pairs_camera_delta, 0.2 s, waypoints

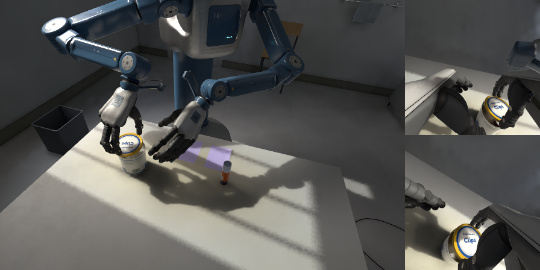R -285 20 816, -4 73 68, -49 58 -65, 100, tips 21 7 176, 33 126 178, 9 131 178, -14 61 80, -31 59 72. L -166 10 801, -79 45 41, 2 -66 75, 136, tips 21 16 175, 30 -148 177, 6 -149 178, -18 -150 173, -40 -147 146. Camera 717, 6 -75 -66

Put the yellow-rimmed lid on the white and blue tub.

R: position x=+6 y=+11 z=+6 rotation rx=+0.1 ry=+0.5 rz=-0.5 grip=-15 thumb thumb_x=+1 thumb_y=+11 thumb_z=+0 index index_x=+0 index_y=-3 index_z=+0 middle middle_x=+0 middle_y=-7 middle_z=+0 ring ring_x=+0 ring_y=+0 ring_z=+0 little little_x=+1 little_y=+0 little_z=+1 | L: position x=+0 y=+0 z=+0 thumb thumb_x=+0 thumb_y=-1 thumb_z=+0 index index_x=+0 index_y=-2 index_z=-1 middle middle_x=+0 middle_y=+0 middle_z=+0 ring ring_x=+0 ring_y=+1 ring_z=+0 little little_x=+0 little_y=+1 little_z=+1
